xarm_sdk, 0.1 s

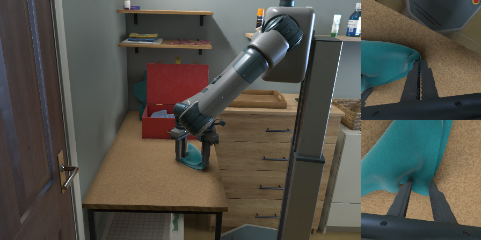R 489 -11 800, 0 0 -100, 39 92 0, 36. L 348 69 829, 0 0 -100, -73 68 0, 4. Base. Camera 167 1453 1548, 21 -92 -34, -97 -23 2
right.set_servo_cartesian([489.2, -10.9, 800.1, 179.9, 0.1, 157.0])
right.set_gripper_position(242)
left.set_servo_cartesian([347.9, 69.4, 829.2, -180.0, -0.1, -133.1])
left.set_gripper_position(28)
base.move(0.0, 0.0, 0.0)

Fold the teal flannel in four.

right.set_servo_cartesian([488.9, -10.6, 793.3, 179.8, 0.2, 157.0])
left.set_servo_cartesian([347.9, 69.6, 829.1, -180.0, -0.1, -133.0])
left.set_gripper_position(0)
